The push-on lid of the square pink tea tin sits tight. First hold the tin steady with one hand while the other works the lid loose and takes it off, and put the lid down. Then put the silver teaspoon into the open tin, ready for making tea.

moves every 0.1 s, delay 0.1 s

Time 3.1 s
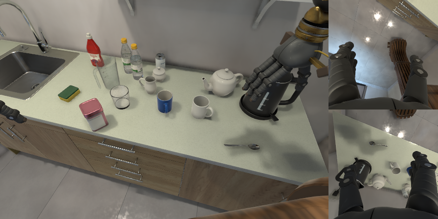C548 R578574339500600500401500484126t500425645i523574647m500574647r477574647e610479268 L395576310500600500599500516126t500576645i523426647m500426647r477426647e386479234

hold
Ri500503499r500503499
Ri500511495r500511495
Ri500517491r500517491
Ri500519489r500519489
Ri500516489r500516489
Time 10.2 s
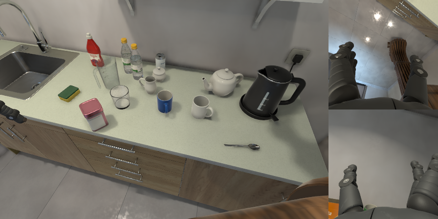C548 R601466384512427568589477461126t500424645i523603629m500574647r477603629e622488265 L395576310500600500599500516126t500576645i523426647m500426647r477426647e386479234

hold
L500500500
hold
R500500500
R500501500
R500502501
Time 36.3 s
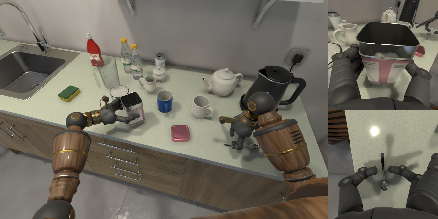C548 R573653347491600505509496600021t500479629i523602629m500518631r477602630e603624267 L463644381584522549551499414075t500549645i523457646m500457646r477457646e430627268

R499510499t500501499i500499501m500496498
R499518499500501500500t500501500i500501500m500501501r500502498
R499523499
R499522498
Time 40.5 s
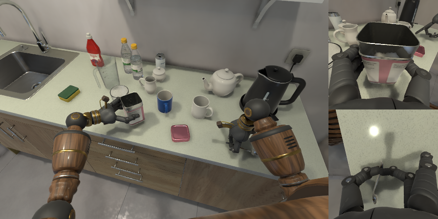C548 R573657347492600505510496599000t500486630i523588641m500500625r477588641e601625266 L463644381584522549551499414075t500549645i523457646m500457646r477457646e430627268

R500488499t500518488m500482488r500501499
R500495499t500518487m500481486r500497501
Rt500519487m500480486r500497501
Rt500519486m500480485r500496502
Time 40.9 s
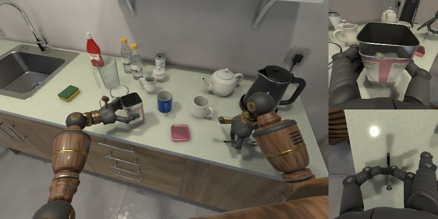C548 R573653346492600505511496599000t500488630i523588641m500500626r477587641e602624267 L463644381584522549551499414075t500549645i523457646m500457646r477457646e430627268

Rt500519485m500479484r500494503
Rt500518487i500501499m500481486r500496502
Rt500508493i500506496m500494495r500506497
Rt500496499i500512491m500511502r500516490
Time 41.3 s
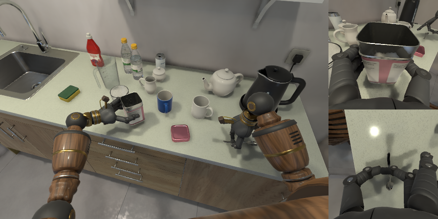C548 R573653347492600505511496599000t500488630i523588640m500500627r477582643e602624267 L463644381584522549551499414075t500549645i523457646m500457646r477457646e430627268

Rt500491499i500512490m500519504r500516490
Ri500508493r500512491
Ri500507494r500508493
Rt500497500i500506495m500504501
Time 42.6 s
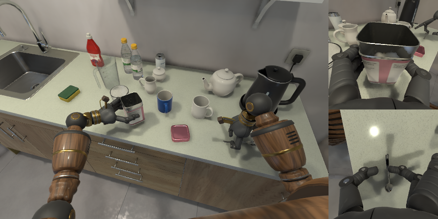C548 R573656348492600505510496599020t500480629i523603629m500518631r477603629e600625267 L463644381584522549551499414075t500549645i523457646m500457646r477457646e430627268

R499521507
R499518504
R500514501
R501510499
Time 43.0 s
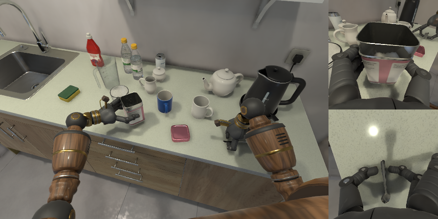C548 R572665351491600504511496599020t500480629i523603629m500518631r477603629e595627267 L463644381584522549551499414075t500549645i523457646m500457646r477457646e430627268

R500505499
R500504499500501500500
Rt500503501m500495500
hold
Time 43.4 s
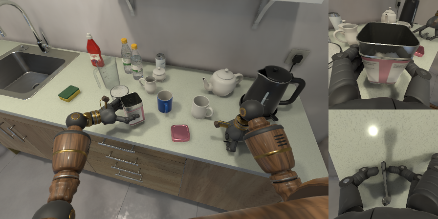C548 R573666351492600505511496599019t500481628i523603629m500518630r477603629e595628267 L463644381584522549551499414075t500549645i523457646m500457646r477457646e430627268

hold
Rt500503501m500496500
Rm500496501
Rm500496501
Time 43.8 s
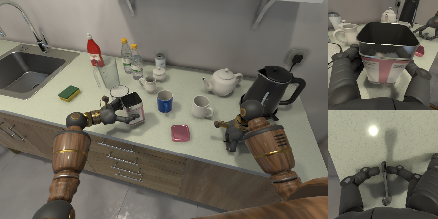C548 R573666351492600505511496599010t500484627i523603629m500512630r477603629e595628267 L463644381584522549551499414075t500549645i523457646m500457646r477457646e430627268

Rt500503502m500496501
Rm500496501
R501504500t500503501m500496500
Rt500501500i500499500m500496498r500499501
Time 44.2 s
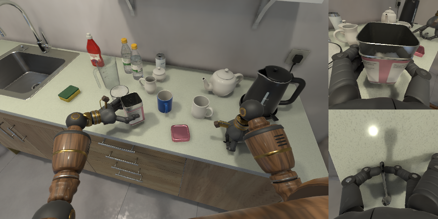C548 R573666351492600505511496599004t500486628i523603629m500508630r477603629e595628267 L463644381584522549551499414075t500549645i523457646m500457646r477457646e430627268

Rt500508495i500495504m500486490r500496503
Rt500514491i500494505m500477482r500494505
Rt500516490i500494505m500475480r500494505
Ri500494505m500474480r500494505
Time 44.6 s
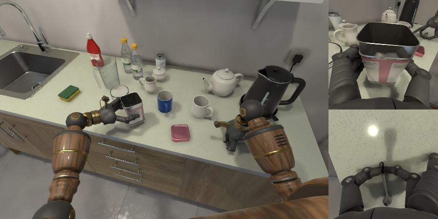C548 R573666351492600505511496599003t500487627i523598633m500508630r477599632e595628267 L463644381584522549551499414075t500549645i523457646m500457646r477457646e430627268

Ri500493505r500494505
Rt500514492i500493504m500474479r500494505
Rt500513493i500493504m500474478r500493505
Ri500493504
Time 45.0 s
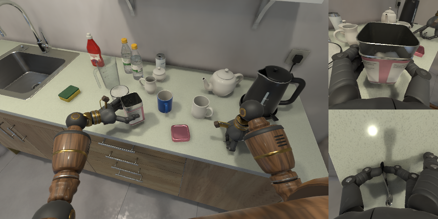C548 R573666352492600506511495599002t500488626i523591638m500508631r477596635e595628267 L463644381584522549551499414075t500549645i523457646m500457646r477457646e430627268

hold
R501504499i500493504m500474477r500493505
hold
hold
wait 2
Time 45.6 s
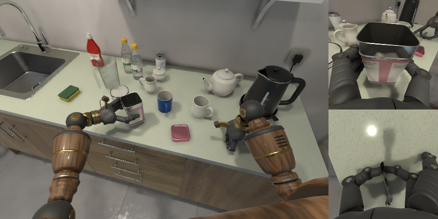C548 R573666352492599507511494599002t500489626i523588639m500508631r477594636e595628266 L463644381584522549551499414075t500549645i523457646m500457646r477457646e430627268

R500502499t500510496i500493504m500477481r500493504
R500500499t500508498m500480484
R500496499t500506499m500482486r500493504
R501490498t500505499i500493504m500483486r500493504
R500482499t500504499i500494503m500484487r500493504
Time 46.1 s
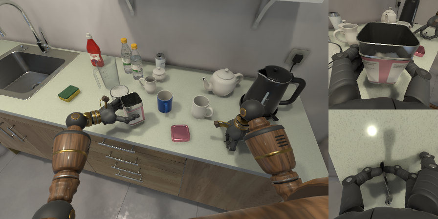C548 R572665351492599506511495599001t500489626i523585642m500508631r477591638e595628266 L463644381584522549551499414075t500549645i523457646m500457646r477457646e430627268

R500476500t500503500i500495502m500485488r500493504
R500476499m500486488r500493503
R500480499t500502501r500494503
R500488499r500496502
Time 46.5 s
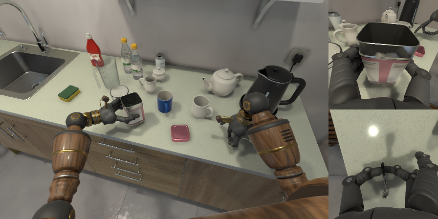C548 R572655351492600505511496599001t500489626i523577645m500508631r477581643e598625270 L463644381584522549551499414075t500549645i523457646m500457646r477457646e430627268

R500495499
Rm500487489
hold
hold
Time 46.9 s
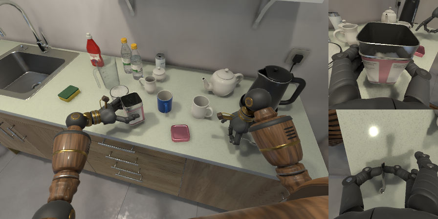C548 R572653351492600505511496599002t500488627i523577645m500508631r477578645e599625270 L463644381584522549551499414075t500549645i523457646m500457646r477457646e430627268

R496494500501500501500
R491488500502499504500
R481480501503499507500
R472473504504498511500
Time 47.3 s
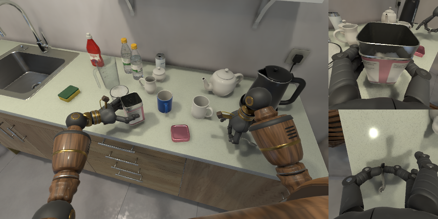C548 R570651351489599506511495599002t500488628i523577645m500508631r477578645e599624271 L463644381584522549551499414075t500549645i523457646m500457646r477457646e430626268

R462470507504497514500
R456470510503497517500
R452472514501496518500
R450474517500495518500
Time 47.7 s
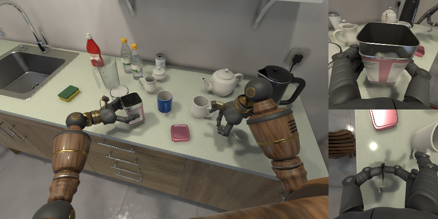C548 R554638354469594511509492599002t500488628i523577645m500508631r477578645e595624276 L463644381584522549551499414075t500549645i523457646m500457646r477457646e430627268

R449475518499494517500
R450476518499494516500
R450475518499494516500
R450474517498494515500t500502500m500486488
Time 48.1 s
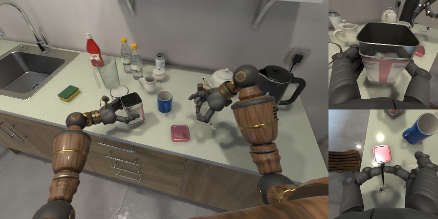C548 R531627362445583505502495600002t500488628i523577645m500508631r477578645e579624288 L463644381584522549551499414075t500549645i523457646m500457646r477457646e430627268

R450473516498494515500
R450472516498494514500
R450471515498495513500t500502500m500488490
R450470514498495513500m500490492
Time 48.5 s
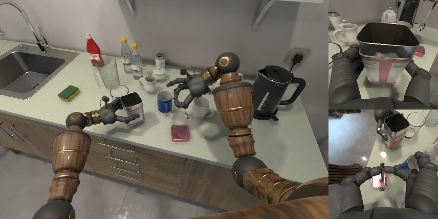C548 R508615370428569496493498600003t500486629i523577645m500507630r477578645e562619299 L463644381584522549551499414075t500549645i523457646m500457646r477457646e430627268

R451469512498494513500t500505497
R451469512498494512500t500506497i500502499m500498502r500502499
R450470512498495512500i500504499m500498501r500503499
R450472511498496512500t500506500i500525484m500503505r500524484
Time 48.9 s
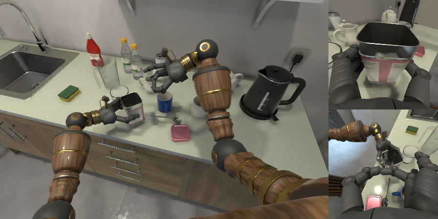C548 R486601375417553486484500599000t500487629i523578645m500501625r477578645e547610308 L463644381584522549551499414075t500549645i523457646m500457646r477457646e430627268

R453477509498496511500t500506500r500523485
R458482508498496509500t500506499
R469488505499497507500t500504497i500506496m500498500r500506496
R484494502500499504500t500505496i500497503m500494498r500494505
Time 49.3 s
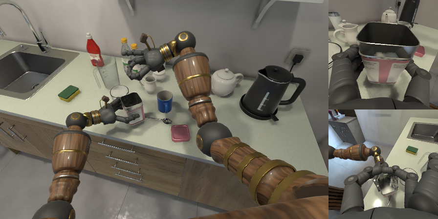C548 R464591380410539478477500597000t500490631i523600631m500504629r477600631e535598314 L463644381584522549551499414075t500549645i523457646m500457646r477457646e430627268

R496498500t500503497i500494505m500497499r500494505
Ri500494505
R501499499500500500500t500502497i500495504r500502499
R501501499502498500500t500500497i500498501m500501500r500504497 L497498498
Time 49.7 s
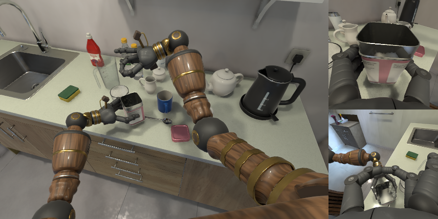C548 R460589380409535477475500597000t500490630i523597634m500503629r477594637e533596315 L463644381584522549551499414075t500549645i523457646m500457646r477457646e430627268

R502504499505496500500t500495498i500503497m500508501 L493497497
R504510498510493499500t500492499i500507494m500513502r500505495 L486496495
R506514498516489498500t500492500i500507494m500512502r500505496 L478496494
R508518497520486498500 L471496492
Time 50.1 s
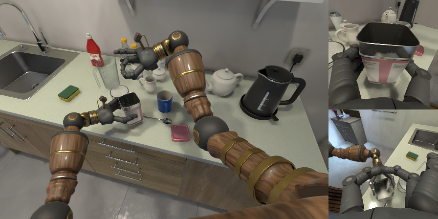C548 R461592380411538474469492595006t500486629i523598633m500510630r477598633e534595315 L460643380584522549551499414075t500549645i523457646m500457646r477457646e428627267

R509520497522483499500i500503498m500504500 L468497491
R509522497523481499500t500499500m500501500r500504496 L468498491
R509522497523481498500r500503497 L471498492
R509522497523481498500r500503497 L477498494
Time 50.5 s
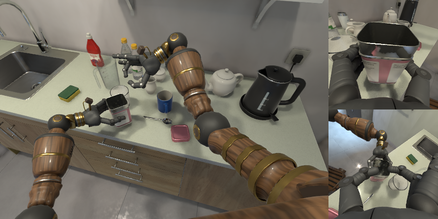C548 R465601379419549467447464577019t500481629i523604628m500517631r477600631e534593317 L446642376584522549551499414075t500549645i523457646m500457646r477457646e418626264

R509521498523480499500t500501500 L484499496
R509522498522480499500 L492498497
R509522498522480499500
R510522499522479499500
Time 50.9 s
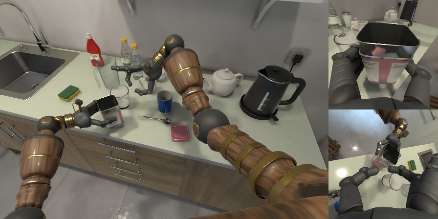C548 R469612378430562464428444542018t500481629i523603629m500517631r477600631e533591318 L439642374584522549551499414075t500549645i523457646m500457646r477457646e413624263

R510521500521478498500
R509521500520478498500
R508521500520478498500
R508521500520477498500
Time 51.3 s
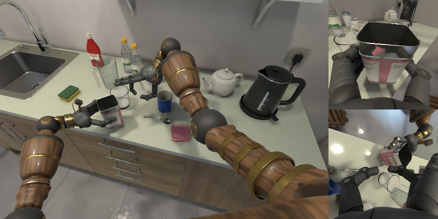C548 R473622378443575465421439497018t500482629i523603629m500517631r477600631e531591317 L439642374584522549551499414075t500549645i523457646m500457646r477457646e413624263

R509521501519477498500
R509520502519477498500
R509520502519476498500
R509520501517476497500
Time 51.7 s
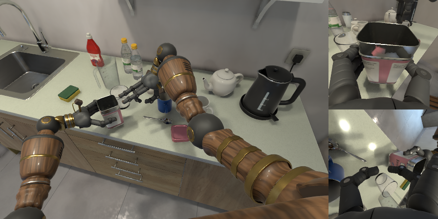C548 R477632379457586471428448453018t500482629i523603629m500517631r477600631e529593315 L439642374584522549551499414075t500549645i523457646m500457646r477457646e413624263

R509519501517476497500
R509519503517475498500
R510520503516475497500
R509519503516476497500
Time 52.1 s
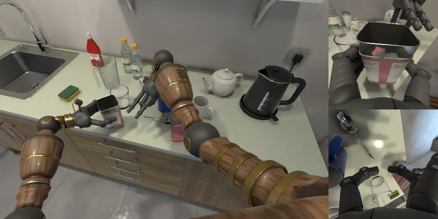C548 R482641381469593481452467419018t500482629i523603629m500517631r477600631e527598311 L439642374584522549551499414075t500549645i523457646m500457646r477457646e413624263

R508517503515477498500
R507514502512481498500
R506510502509487498500
R504505501506492499500
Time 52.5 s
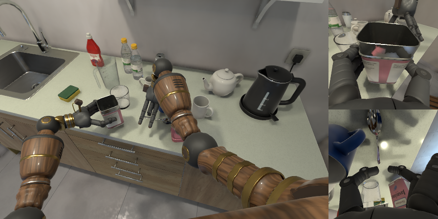C548 R486649383477597493482488402018t500482629i523603629m500517631r477600631e526603306 L439642374584522549551499414075t500549645i523457646m500457646r477457646e413624263

R502502500 L500499500
R500500500
hold
hold
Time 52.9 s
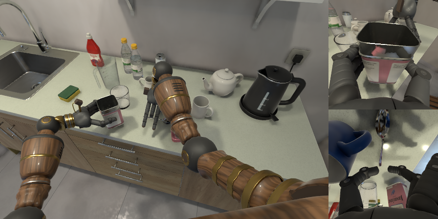C548 R486651383478598496489493401018t500482629i523603629m500517631r477600631e526605305 L439642374584522549551499414075t500549645i523457646m500457646r477457646e413624263

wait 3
L501498498
hold
hold
R499503499500500499500
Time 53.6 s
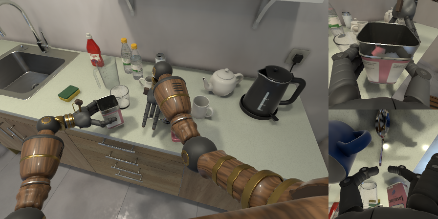C548 R486651383478598496488493401018t500482629i523603629m500517631r477600631e526605305 L439642374584522549551499414075t500549645i523457646m500457646r477457646e413625263

R498508500
R497514500501501498500
R498519500501502497500
R499520498
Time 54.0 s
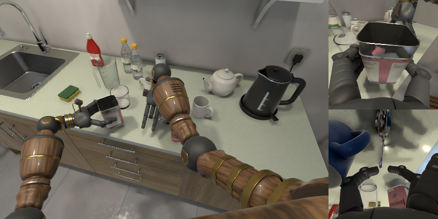C548 R486654384480598497488494401018t500482629i523603629m500517631r477600631e525605305 L439642374584522549551499414075t500549645i523457646m500457646r477457646e413625263

R501518498
R503516499500501500500
R503513499
R502510499
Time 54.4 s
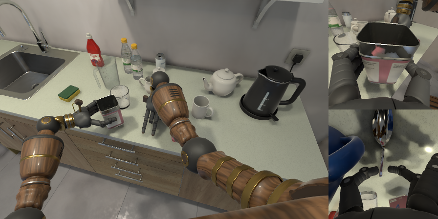C548 R486663383482598497486494401018t500482629i523603629m500517631r477600631e526605304 L439642374584522549551499414075t500549645i523457646m500457646r477457646e413625263

R501507498
R501503499
Rt500500501
hold
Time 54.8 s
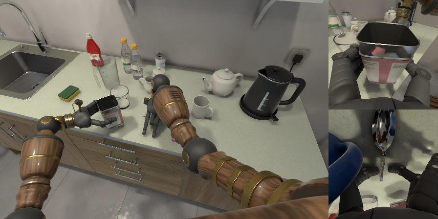C548 R486666383482598497486495401017t500482628i523603629m500517631r477600631e526606304 L439642374584522549551499414075t500549645i523457646m500457646r477457646e413625263

Rt500503501m500495500r500503498
Rt500504501
Rm500495500
R500503498t500503501m500495500
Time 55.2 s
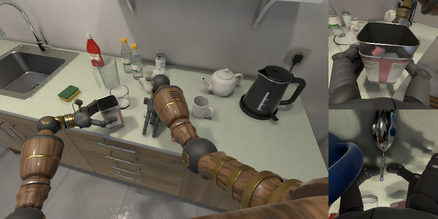C548 R486666383482598497486495401011t500485628i523603629m500513631r477602630e526606304 L439642374584522549551499414075t500549645i523457646m500457646r477457646e413625263

Rt500503501m500495500
Rm500495500
Rt500499500m500499499
Rt500505496i500498502m500490493r500497502
Rt500511492i500495504m500480485r500494505
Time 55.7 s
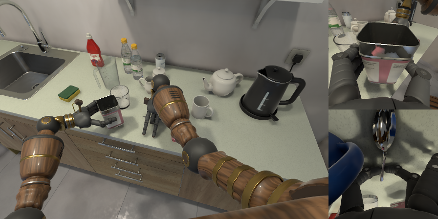C548 R486666384482598498486495401005t500487628i523603629m500509631r477602629e526606304 L439642374584522549551499414075t500549645i523457646m500457646r477457646e413625263

Rt500516490i500492507m500475480r500494505
Rt500514491m500477483r500494505
Rt500514492i500494505m500479486r500494505
R501502499t500511495i500492506m500481488r500493505
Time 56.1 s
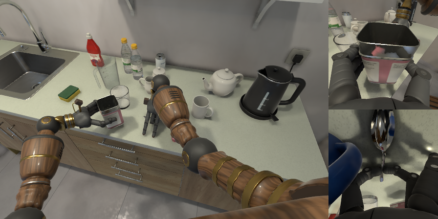C548 R486666383482598497486494401000t500489626i523599633m500506628r477596634e526606304 L439642374584522549551499414075t500549645i523457646m500457646r477457646e413625263

Rt500509496m500484490r500493504
Rt500507498i500495504m500487493r500495503
Rt500504499i500497502m500491495r500496502
Rt500502500i500498501m500494498r500500501
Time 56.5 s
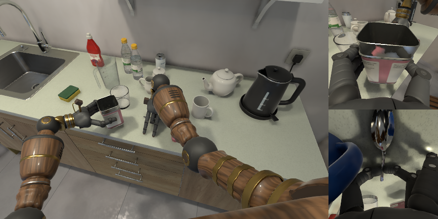C548 R486666383482598497486494401000t500489626i523596635m500507629r477588640e526605305 L439642374584522549551499414075t500549645i523457646m500457646r477457646e413625263

Rt500500501i500500499m500498499r500503498
Ri500502498r500505496
Ri500503498r500508494
Rt500501500i500503497
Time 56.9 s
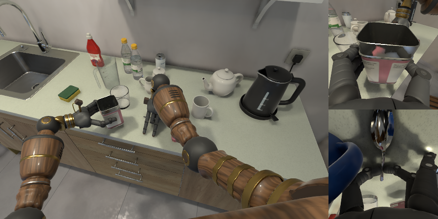C548 R486666383482598496486494401001t500488627i523595636m500507629r477589640e526605305 L439642374584522549551499414075t500549645i523457646m500457646r477457646e413625263

Ri500503497r500509493
hold
hold
R500501498
R500499497
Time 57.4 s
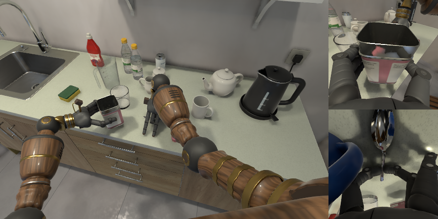C548 R486666383482598497486494401002t500488627i523596635m500507629r477596635e526605305 L439642374584522549551499414075t500549645i523457646m500457646r477457646e413625263

R500495496
R500491496t500502499m500497499r500502498
R500485495500500502500i500503497m500496498 L500498499
R500480495500500505500t500503499i500503498m500495498r500501499
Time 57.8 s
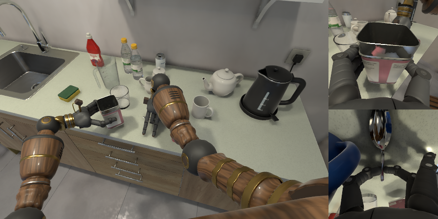C548 R486664382482598497486494401002t500488628i523594636m500507630r477596635e526607303 L439642374584522549551499414075t500549645i523457646m500457646r477457646e413625263

R501475496499500507500t500504499i500502499m500494498r500501499
R501473497498500508500i500499500r500499501
R501476498499500508500i500496502r500498502
R501481498499499507500i500494504r500497502
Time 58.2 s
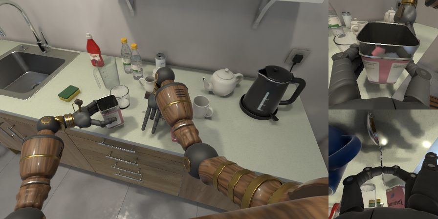C548 R486654381472596496486491401000t500489628i523594636m500505630r477593637e527609302 L439642374584522549551499414075t500549645i523457646m500457646r477457646e413625263

R500488498499499505500t500504499i500493504m500495498
R500494499i500493504r500497502
Rt500504498i500493504r500497502
Rt500504498i500493504m500494497r500497502
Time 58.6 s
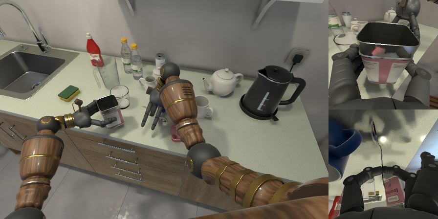C548 R486648380466594494488489401000t500490628i523586641m500505631r477590639e529610302 L439642374584522549551499414075t500549645i523457646m500457646r477457646e413625263

hold
hold
R500496499
R500492500
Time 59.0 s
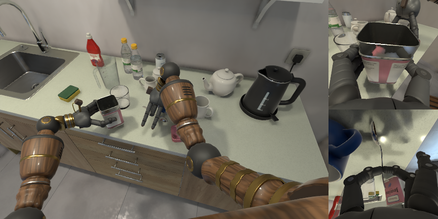C548 R486648380466594494488489401000t500490629i523580644m500505631r477587641e529609302 L439642374584522549551499414075t500549645i523457646m500457646r477457646e413625263

R500486500
R500480500
R500473501
R500468502
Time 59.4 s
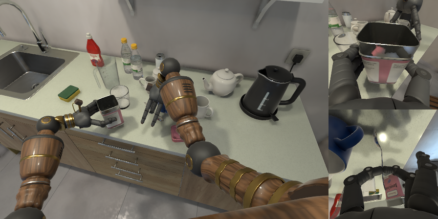C548 R486642380465594494488490401000t500490629i523580645m500505631r477587641e529608303 L439642374584522549551499414075t500549645i523457646m500457646r477457646e413625263

R499463504
R498460505
R497457508501500500500
R495456510 L502497500
